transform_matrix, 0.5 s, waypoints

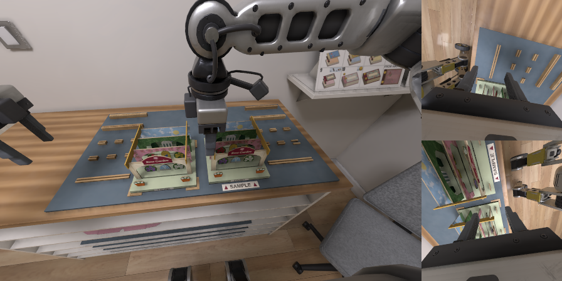R 353 -25 1062, 1 2 -100, -100 -1 -1, 58. L 369 370 1061, 0 0 -100, 100 1 0, 60. Base. Head -6 46. Camera 120 -8 1300, 69 -7 -72, -10 -100 0
right matrix: 0.009 -1.000 0.007 0.353 -1.000 -0.009 0.024 -0.025 -0.024 -0.007 -1.000 1.062; gripper: 0.058
left matrix: -0.010 1.000 0.002 0.369 1.000 0.010 -0.003 0.370 -0.003 0.002 -1.000 1.061; gripper: 0.060
base: 0.000 0.000 0.000
head: -0.098 0.801

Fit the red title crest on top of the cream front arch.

right matrix: 0.010 -1.000 0.003 0.343 -1.000 -0.010 -0.002 -0.106 0.002 -0.003 -1.000 1.065; gripper: 0.061
left matrix: -0.010 1.000 0.002 0.369 1.000 0.010 -0.002 0.370 -0.002 0.002 -1.000 1.060
